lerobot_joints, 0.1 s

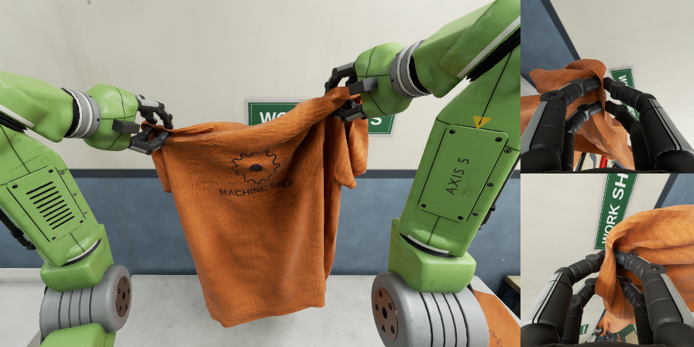R joints 2 44 79 59 141 142 -65, 578 -144 792, 92 24 -31, -25 -25 -93, 0, tips 19 -4 147, 18 11 147, -18 7 148, -18 -5 147. L joints 13 54 41 97 135 165 -84, 580 194 741, 92 -25 -31, 22 -33 92, 0, tips 18 -1 146, 18 -16 145, -18 -13 145, -18 2 147. Torso joints 779. Base. Head 0 26. Camera 126 0 857, 90 0 -44, 0 -100 0
{"right_j1.pos": 1.7, "right_j2.pos": 44.0, "right_j3.pos": 78.9, "right_j4.pos": 59.2, "right_j5.pos": 140.9, "right_j6.pos": 142.2, "right_j7.pos": -65.2, "right_grip.pos": 0, "right_thumb_x.pos": 18.9, "right_thumb_y.pos": -3.9, "right_thumb_z.pos": 147.0, "right_index_x.pos": 18.4, "right_index_y.pos": 11.1, "right_index_z.pos": 147.1, "right_middle_x.pos": -18.4, "right_middle_y.pos": 7.2, "right_middle_z.pos": 147.7, "right_ring_x.pos": -18.4, "right_ring_y.pos": -5.0, "right_ring_z.pos": 147.4, "left_j1.pos": 12.6, "left_j2.pos": 53.6, "left_j3.pos": 41.0, "left_j4.pos": 97.4, "left_j5.pos": 134.8, "left_j6.pos": 165.4, "left_j7.pos": -84.2, "left_grip.pos": 0, "left_thumb_x.pos": 18.1, "left_thumb_y.pos": -0.6, "left_thumb_z.pos": 146.2, "left_index_x.pos": 18.4, "left_index_y.pos": -16.3, "left_index_z.pos": 145.2, "left_middle_x.pos": -18.4, "left_middle_y.pos": -13.0, "left_middle_z.pos": 145.3, "left_ring_x.pos": -18.4, "left_ring_y.pos": 2.0, "left_ring_z.pos": 146.6, "t1.pos": 778.8, "forward.pos": 0.0, "left.pos": 0.0, "turn_left.pos": 0.0, "pan.pos": 0.0, "tilt.pos": 25.9}

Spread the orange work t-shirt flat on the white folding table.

{"right_j1.pos": 1.5, "right_j2.pos": 43.5, "right_j3.pos": 78.7, "right_j4.pos": 60.0, "right_j5.pos": 141.1, "right_j6.pos": 141.7, "right_j7.pos": -64.9, "right_grip.pos": 0, "right_thumb_x.pos": 18.8, "right_thumb_y.pos": 29.0, "right_thumb_z.pos": 123.6, "right_index_x.pos": 18.4, "right_index_y.pos": -35.3, "right_index_z.pos": 112.6, "right_middle_x.pos": -18.4, "right_middle_y.pos": -38.7, "right_middle_z.pos": 109.7, "right_ring_x.pos": -18.4, "right_ring_y.pos": 40.0, "right_ring_z.pos": 110.3, "left_j1.pos": 12.6, "left_j2.pos": 53.8, "left_j3.pos": 40.6, "left_j4.pos": 97.5, "left_j5.pos": 135.0, "left_j6.pos": 165.2, "left_j7.pos": -84.2, "left_grip.pos": 0, "left_thumb_x.pos": 18.6, "left_thumb_y.pos": -30.8, "left_thumb_z.pos": 122.9, "left_index_x.pos": 18.4, "left_index_y.pos": 26.9, "left_index_z.pos": 118.0, "left_middle_x.pos": -18.4, "left_middle_y.pos": 29.9, "left_middle_z.pos": 115.5, "left_ring_x.pos": -18.4, "left_ring_y.pos": -40.0, "left_ring_z.pos": 110.7, "t1.pos": 778.8, "forward.pos": 0.2, "left.pos": 0.0, "turn_left.pos": 0.0, "pan.pos": 0.0, "tilt.pos": 25.9}
